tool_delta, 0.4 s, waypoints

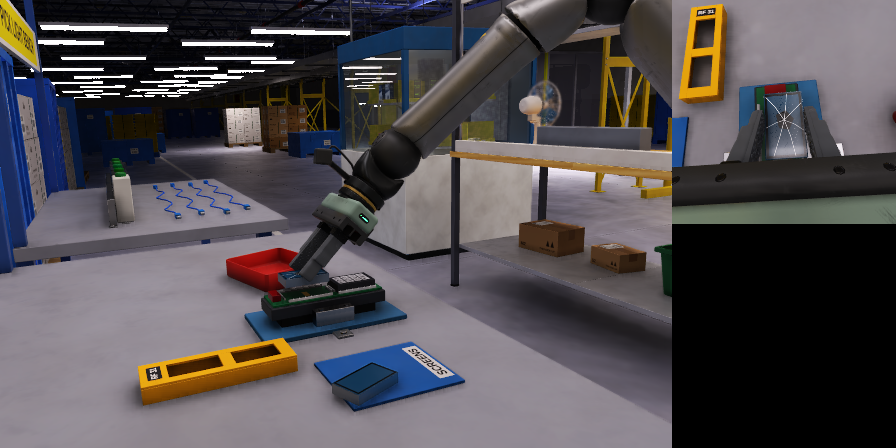R -56 228 788, -65 71 -27, -38 0 93, 39. Camera 1161, -1 20 98, 100 4 0

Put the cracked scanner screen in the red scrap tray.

R508651485478501521496
